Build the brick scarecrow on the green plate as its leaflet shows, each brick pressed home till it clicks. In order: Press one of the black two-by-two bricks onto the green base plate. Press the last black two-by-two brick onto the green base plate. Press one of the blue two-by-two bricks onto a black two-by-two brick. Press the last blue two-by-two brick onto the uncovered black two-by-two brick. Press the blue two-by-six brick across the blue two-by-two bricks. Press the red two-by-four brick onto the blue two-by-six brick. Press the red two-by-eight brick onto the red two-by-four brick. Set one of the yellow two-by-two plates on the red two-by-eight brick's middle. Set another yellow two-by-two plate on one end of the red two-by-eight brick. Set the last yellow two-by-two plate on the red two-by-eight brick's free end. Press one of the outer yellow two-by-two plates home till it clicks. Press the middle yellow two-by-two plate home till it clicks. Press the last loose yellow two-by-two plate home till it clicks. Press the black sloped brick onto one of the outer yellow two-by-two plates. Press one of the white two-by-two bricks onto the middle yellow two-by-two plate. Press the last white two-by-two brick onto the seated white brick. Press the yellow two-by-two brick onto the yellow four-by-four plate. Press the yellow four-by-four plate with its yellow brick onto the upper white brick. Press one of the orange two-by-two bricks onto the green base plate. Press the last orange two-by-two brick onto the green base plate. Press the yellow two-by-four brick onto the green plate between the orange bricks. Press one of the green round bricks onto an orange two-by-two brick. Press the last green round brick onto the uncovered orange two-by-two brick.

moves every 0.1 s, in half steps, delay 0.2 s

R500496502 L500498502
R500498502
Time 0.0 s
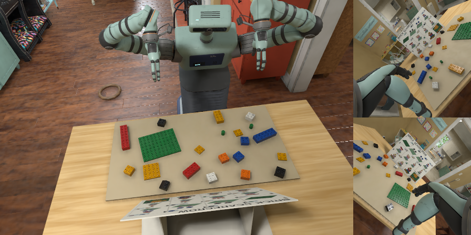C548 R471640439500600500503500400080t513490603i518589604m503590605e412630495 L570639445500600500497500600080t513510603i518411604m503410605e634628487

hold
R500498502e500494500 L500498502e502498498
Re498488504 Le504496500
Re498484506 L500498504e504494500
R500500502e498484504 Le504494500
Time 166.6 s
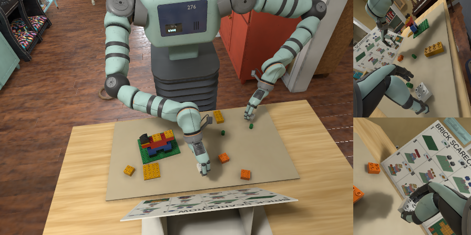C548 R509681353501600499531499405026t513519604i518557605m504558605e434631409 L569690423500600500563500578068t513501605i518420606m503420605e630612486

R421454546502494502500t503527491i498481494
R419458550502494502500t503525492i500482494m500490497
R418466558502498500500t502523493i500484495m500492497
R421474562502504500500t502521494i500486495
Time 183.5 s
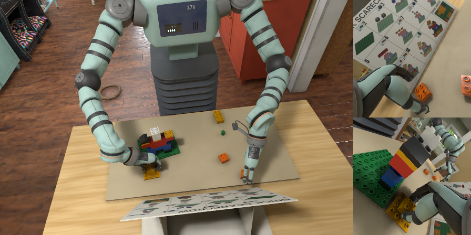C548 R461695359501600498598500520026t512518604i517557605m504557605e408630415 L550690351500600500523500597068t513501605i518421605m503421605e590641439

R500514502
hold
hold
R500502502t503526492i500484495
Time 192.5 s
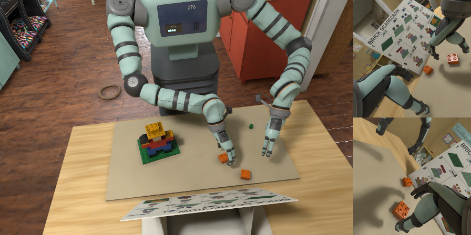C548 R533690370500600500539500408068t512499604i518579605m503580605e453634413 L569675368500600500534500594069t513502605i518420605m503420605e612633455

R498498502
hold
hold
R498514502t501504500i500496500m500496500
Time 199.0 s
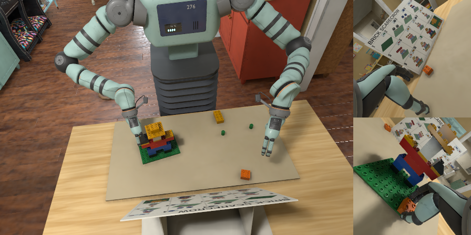C548 R448695395500600500529500404026t513518604i519556605m503556605e377629449 L568675369500600500534500594069t513502605i518420605m503420605e612633454

Rt503527491i499484494m500492497
Rt503527492i500483494
hold
Rt502521494i499487496m501494498 L496498498t500499500i500501500
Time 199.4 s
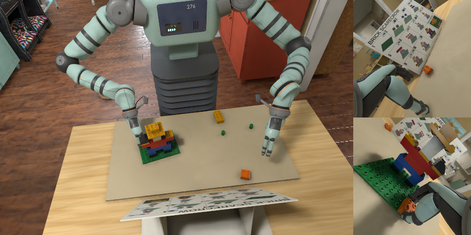C548 R448696395500600500529500404026t512517604i518555605m503556605e377630449 L569675369500600500534500594069t513502605i518420605m503420605e612633454

R500504502t500507499i499496499m500498500 L485506486500498500500t500497500i500502500m500501500
R500498502t500499500i500501500m500501500 L471518473500494500500t500499500i500501500
R500496502t500499500i500501500m500501500 L454528459500492500500
R500490504t500499500i500502500m500502500 L443536450500492500500i500499500
R498470504t500499500i500502500m500503500 L441538448498490500500
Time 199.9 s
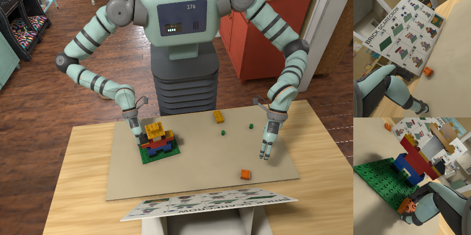C548 R448696395500600500529500404028t512516604i518556605m503557605e377630449 L565677365500600500532500595067t513500605i518421605m503420605e609635451

R492450503498496500500t500495500i500507500m500507500 L447536452498490500500
R471434507498486500500t500491500i500513500m500512500 L461530468498494500500
R451428507500476500500t500491500i500514500m500513500 L480526484498496500500
R448432493502468500500i500509500 L492512495
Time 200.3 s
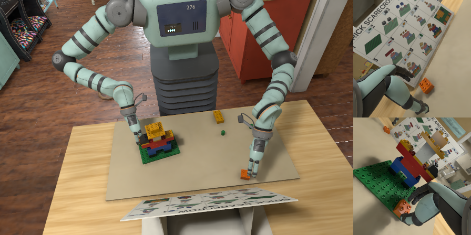C548 R447691395500600500529500404032t512514604i518559605m503559605e375626449 L554685355500600501526499597067t513501605i518420605m503421605e595640441

R457438472502466500500t501498500
R480444440500468500500
R504450416500472500500
R524458406500478500500 L502500500
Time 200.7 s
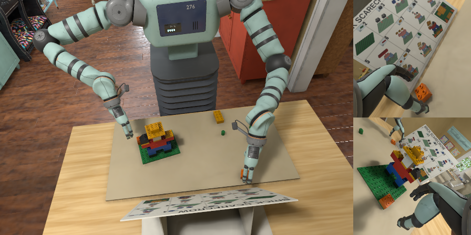C548 R436675392500600500550500414055t512505604i518573605m503573605e367603450 L550690351500600500523500597067t513501605i518420605m503421605e590641439

R536466407500480500500
R543470416500474500500
R547472428500468500500
R545476448498466500500
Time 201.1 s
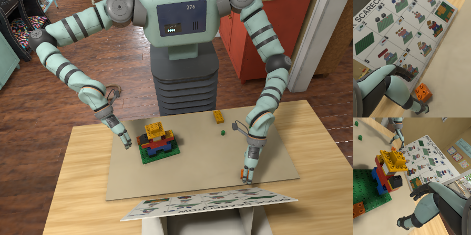C548 R440667372500600500566500424056t513505604i518573605m503574605e373600436 L550690351500600500523500597067t513501605i518420605m503421605e590641439

R542480466498466500500
R536484480498464500500
R533488489500464500500
R532490497500464500500
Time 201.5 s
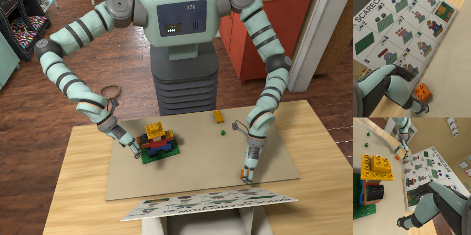C548 R450662359500600500583500444056t513505604i518573605m503574605e382603424 L550690351500600500523500597067t513501605i518420605m503421605e590641439

R530490501500464500500
R530492505500464500500
R529498507500464500500
R530506505500464500500
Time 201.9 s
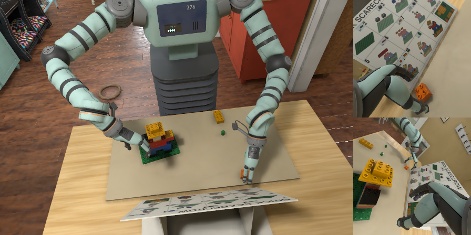C548 R457660358500600500595500469056t513505604i518573605m503574605e389606418 L550690351500600500523500597067t513501605i518420605m503421605e590641439

R528516505498466500500
R525538507498470500500
R521556506500474500500
R512552503500484500500
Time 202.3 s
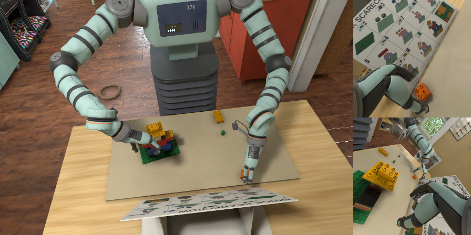C548 R463662358500600500600500497056t513505604i518573605m503574605e396610414 L550690351500600500523500597067t513501605i518420605m503421605e590641439

R504540502
R502520504
hold
hold
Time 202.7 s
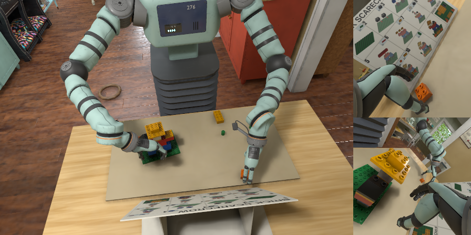C548 R466674359500600500600500510056t513505604i518573605m503574605e402617412 L550690351500600500523500597067t513501605i518420605m503421605e591641439

hold
L500514502t500496500i500505500m500506500
L500532504t500490500i500511500m500511500
L500528504t500489500i500511500m500512500
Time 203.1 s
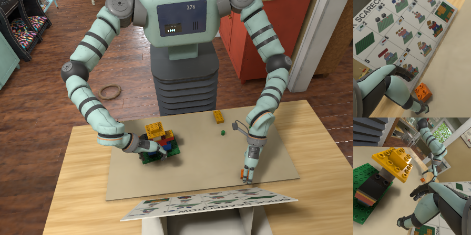C548 R466675359500600500600500510056t513505604i518573605m503574605e402617412 L550690351500600500523500597067t513501605i518420605m503421605e591641439

R500496502 L500516502t500490500i500511500m500512500
Lt500490500i500512500m500512500
Lt500490500i500512500m500511500
Lt500490500i500506500m500505500
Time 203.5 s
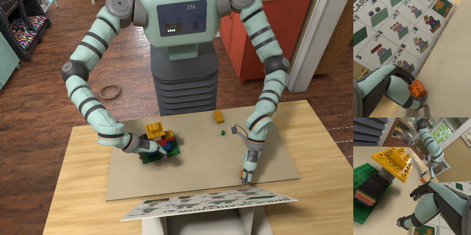C548 R466675359500600500600500509056t513505604i518573605m503574605e402617412 L550696351500600500523500597044t513490605i518433606m504434605e589643440

L500494504t500499500m500501500
L495476506500502498500t501490497i499507497m500504498
L489458513500506498500t502479493i499515495m500508496
L466462537500516500500t502472490i499518494m500510496
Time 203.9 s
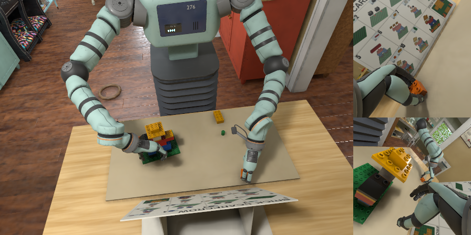C548 R466675359500600500600500509056t513505604i518573605m503574605e402617412 L550696352500600500523500597029t513483605i518441606m503442606e589643440

L443478563500526502500
L432490576500532500500t502472491i500520494m501511497
L428494577500534500500t502472490i500520493
L428496579502534500500
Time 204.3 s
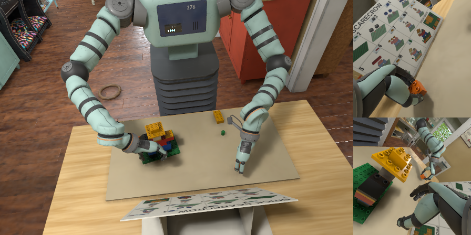C548 R466675359500600500600500509056t513505604i518573605m503574605e402617412 L543690359500600500534500594026t513481604i517443605m503443605e592643443

L430496581502534502500t503474491i498517494m500510496
L430498581502534502500t503476493i498515495m500509497
L429498581502534500500t502478494i499514496
L429496581502534500500t502479494m500508497
